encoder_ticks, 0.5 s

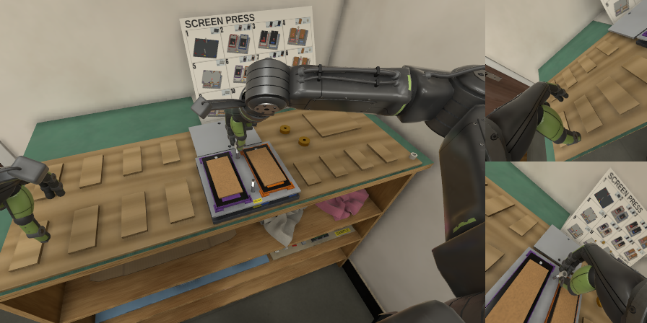R joints 96 46 -91 115 60 -78 72, 503 -153 89, 0 0 -100, 100 1 0, 6, tips 14 36 124, 24 57 125, 6 57 125, -10 43 56, -22 42 51. L joints 103 65 -94 133 65 -79 71, 420 222 105, 0 0 -100, -100 0 0, 76, tips 15 -1 124, 24 -92 125, 7 -92 125, -10 -40 66, -22 -39 59. Torso joints 295. Base. Head -19 46. Camera 98 -26 465, 66 -23 -72, -32 -95 0
3136,2574,1016,3355,2732,1158,2863,6,14,36,124,24,57,125,6,57,125,-10,43,56,-22,42,51,3221,2793,984,3567,2786,1149,2854,76,15,-1,124,24,-92,125,7,-92,125,-10,-40,66,-22,-39,59,295,0,0,2048,1833,2570

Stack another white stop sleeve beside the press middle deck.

3131,2574,1014,3357,2727,1160,2866,0,16,49,120,22,49,122,5,51,122,-10,43,56,-21,41,52,3221,2793,984,3567,2786,1148,2854,76,15,-1,124,24,-92,125,7,-92,125,-10,-40,65,-21,-39,59,295,0,0,2048,1833,2570
